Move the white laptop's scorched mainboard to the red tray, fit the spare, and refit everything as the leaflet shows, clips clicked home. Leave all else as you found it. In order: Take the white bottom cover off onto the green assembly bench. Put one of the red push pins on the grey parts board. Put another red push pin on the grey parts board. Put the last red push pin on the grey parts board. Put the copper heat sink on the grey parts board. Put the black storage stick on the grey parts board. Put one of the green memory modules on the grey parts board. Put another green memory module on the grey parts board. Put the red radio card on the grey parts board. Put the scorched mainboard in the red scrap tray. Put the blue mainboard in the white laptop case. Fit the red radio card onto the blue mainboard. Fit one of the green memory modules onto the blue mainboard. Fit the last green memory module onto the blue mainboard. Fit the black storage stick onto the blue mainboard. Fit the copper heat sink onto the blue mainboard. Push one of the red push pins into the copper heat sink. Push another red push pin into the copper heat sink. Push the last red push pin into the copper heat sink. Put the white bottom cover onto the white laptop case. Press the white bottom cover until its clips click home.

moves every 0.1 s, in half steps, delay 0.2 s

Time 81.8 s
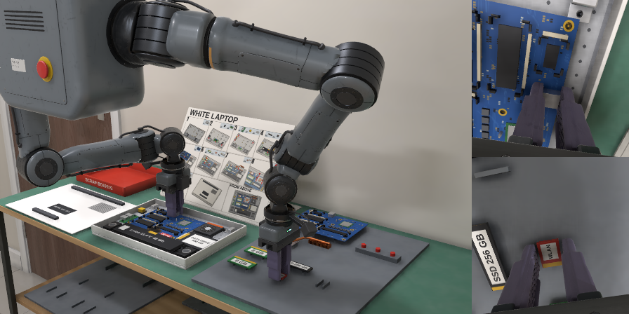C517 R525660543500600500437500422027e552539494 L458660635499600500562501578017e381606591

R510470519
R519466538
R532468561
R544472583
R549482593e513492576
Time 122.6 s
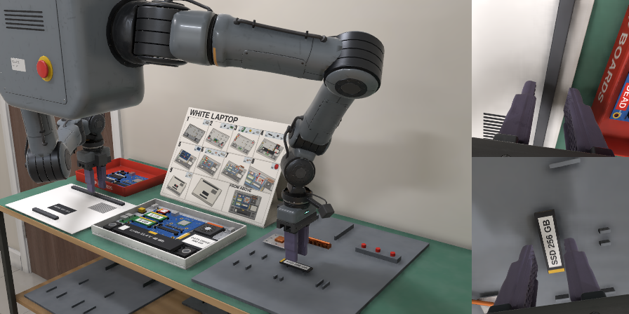C517 R536655554500600500437500423031e554535502 L391657682499600500565500576032e385606595

R500512500
R500524500
R498524500
R500516500e496516498
R500510500
R500508498
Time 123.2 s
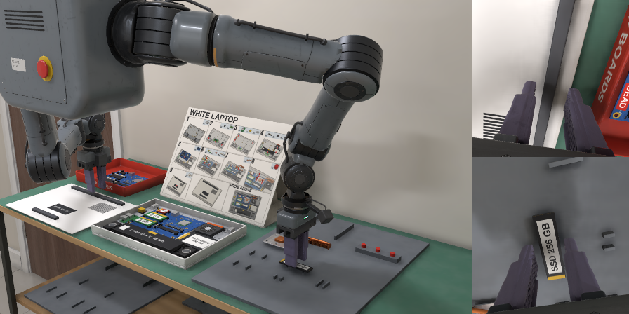C517 R536658555500600500437500423031e554537503 L391657682499600500565500576032e385606595

hold
hold
R500500500500500500469
hold
hold
hold
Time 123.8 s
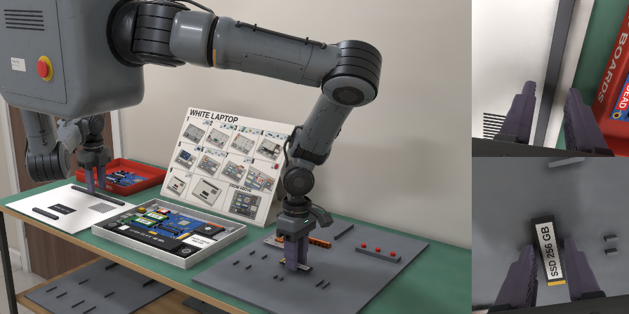C517 R536660554500600500437500423031e554539503 L391657682499600500565500576032e385606595

hold
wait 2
R500494500
R500486500
R500478500
R498470502
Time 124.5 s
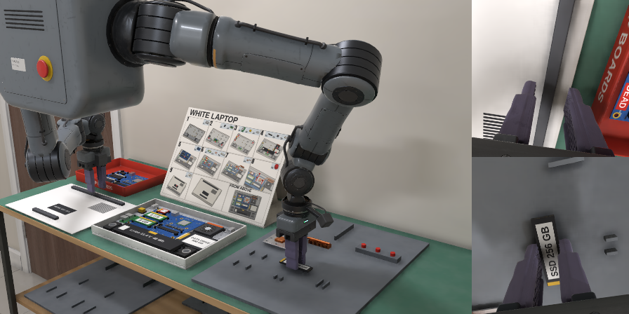C517 R536660554500600500437500423021e554539503 L391657682499600500565500576032e385606595

R481470510
R460472522
R438476536
R421482547e504510569
R413490550e500514586
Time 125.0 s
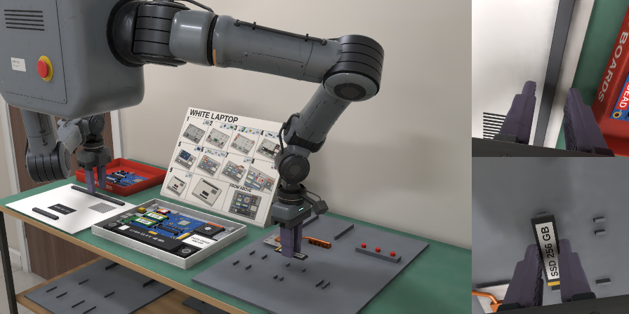C517 R532652557500600500437500423021e554537503 L391657682499600500565500576032e385606595

R409496550
R409500550
R409502550
R411500552
R413500554e462526601
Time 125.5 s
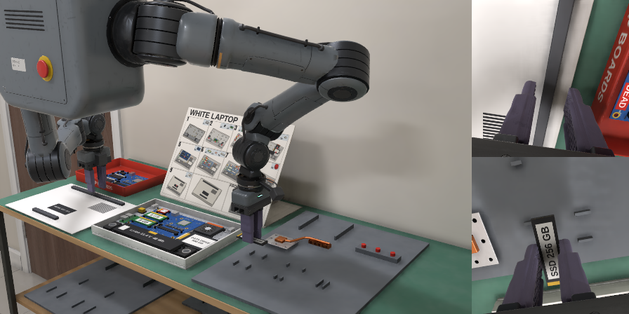C517 R508650570500600500437500423021e553542525 L391657682499600500565500576032e385606595

R415500554500498500500e454522600
R414500556e447522595
R416500560
R418500563
R420500565
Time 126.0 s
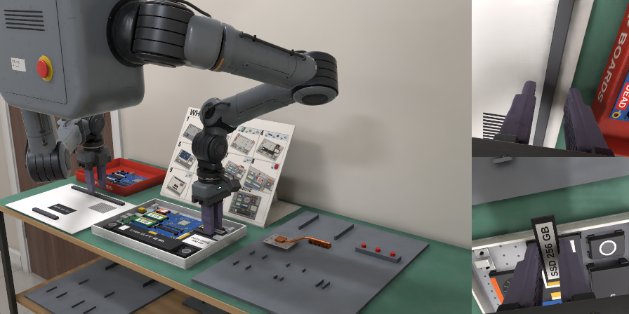C517 R484650585500600500437500422021e542549552 L391657682499600500565500576032e385606595

R422502565
R428510561
R435518554e433512552
R452520538
R471516525
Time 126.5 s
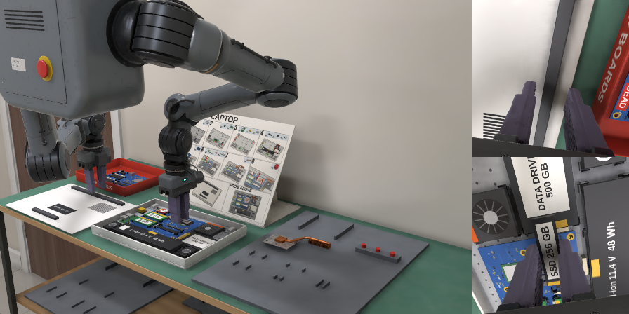C517 R463651603500600500437500422021e523555572 L391657682499600500565500576032e385606595

R489508511
hold
R500500500
hold
R500502500
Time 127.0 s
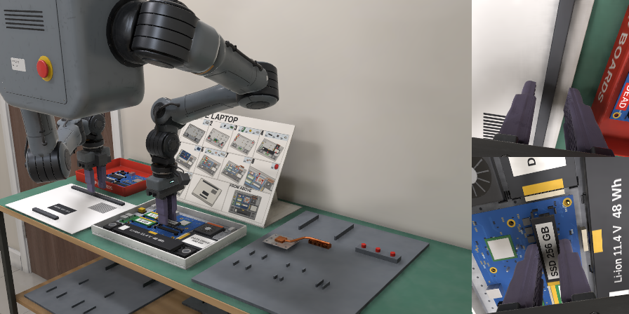C517 R455654609500600500437500422021e515557577 L391657682499600500565500576032e385606595

R500510500
R500520500500498502500
R500520500
R500516500
R500514500
R500512500
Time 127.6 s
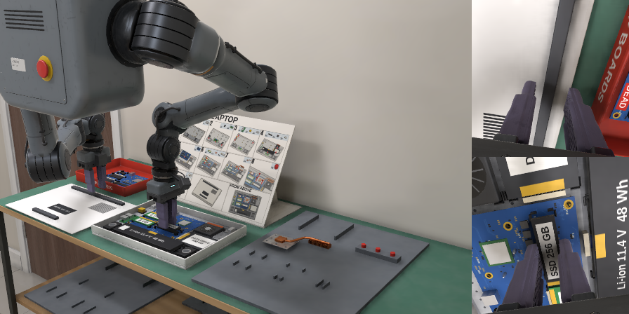C517 R455658609499600500438499421021e514559577 L391657682499600500565500576032e385606595

R500506500
hold
hold
R500502500500500500510
R500502500500500500506
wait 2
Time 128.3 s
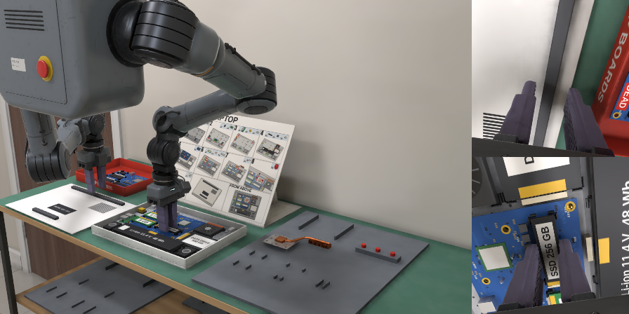C517 R455660609499600500438499422021e513560577 L391657682499600500565500576032e385606595

hold
hold
R500494500
R500482500
R510472497500500500504
R529466493
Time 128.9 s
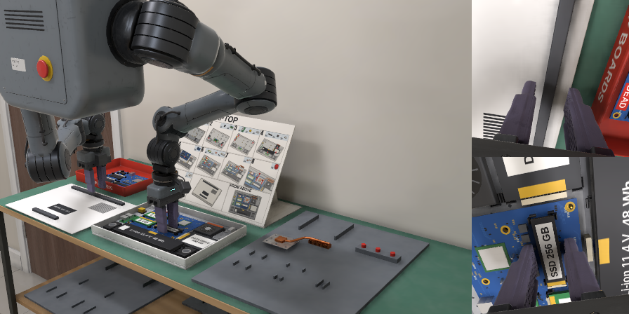C517 R455659609499600500438499422027e514560577 L391657682499600500565500576032e385606595

R555466487
R580470479
R595478473e573466451
R601490471e572468443
R601498473500502500500e564476436
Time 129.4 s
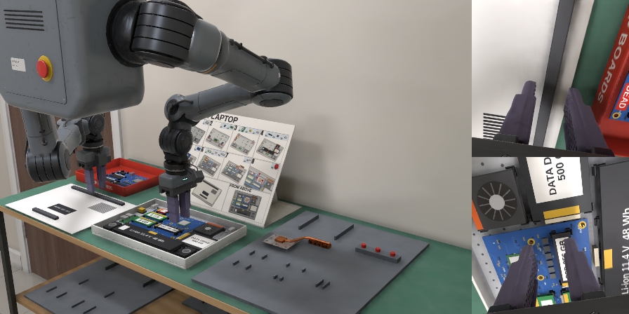C517 R466651606500600500438500422031e525554571 L391657682499600500565500576032e385606595

R603502472e559478431
R603502472e553478431
R603500472e549476430
R603500472e540474434
R603500472
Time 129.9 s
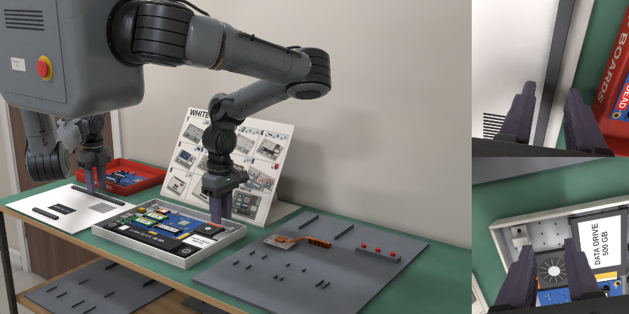C517 R495650598499600500437499422031e542547553 L391657682499600500565500576032e385606595

R601506473
R593514475
R576518479
R554518485
R529514493
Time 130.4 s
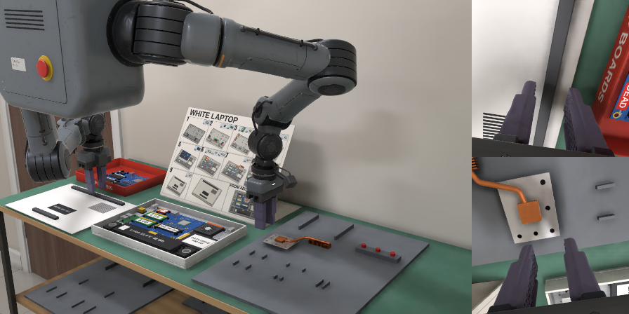C517 R522651591499600500437499422031e551541536 L391657682499600500565500576032e385606595

R510506497
hold
hold
R500510500500502498500
R500522500
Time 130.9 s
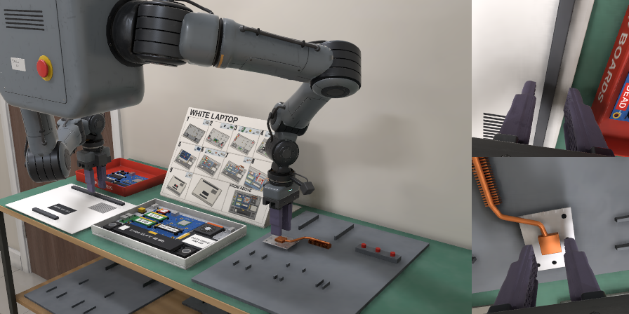C517 R530654588499600500437499422031e552542532 L391657682499600500565500576032e385606595

R498524502
R500518502
R500512500
R500506500
R500502500
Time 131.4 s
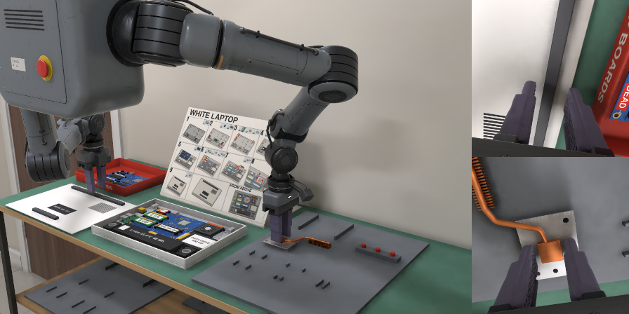C517 R530659589500600500437500423031e551544533 L391657682499600500565500576032e385606595

hold
R500500500500500500469
hold
hold
hold
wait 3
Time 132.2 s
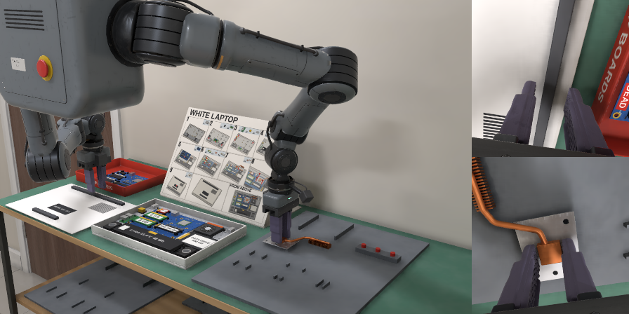C517 R530659588500600500437500423024e550545533 L391657682499600500565500576032e385606595

R500494500
R500488500
R502478500e506480501
R498470502e506478501
R481468510
R460474518
